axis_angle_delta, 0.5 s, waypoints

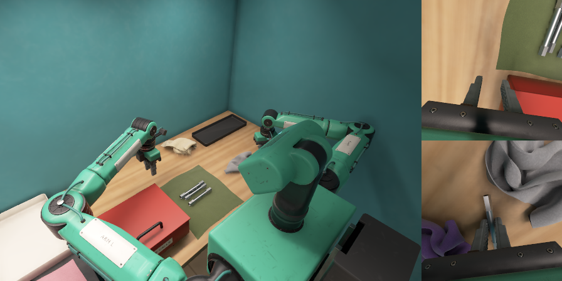R 440 -523 20, 0 0 -100, 54 84 0, 13. L 624 26 117, 0 -1 -100, -100 -1 0, 34. Base. Camera -63 374 841, 56 -56 -61, -69 -72 3

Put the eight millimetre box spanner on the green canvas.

right position: 0.6 2.7 6.7; rotation: 0.01 -0.02 -1.00 5.7; gripper: 0.9
left position: 0.0 0.0 0.0; rotation: -0.25 -0.48 0.84 0.1
base: 0.0 0.0 0.0
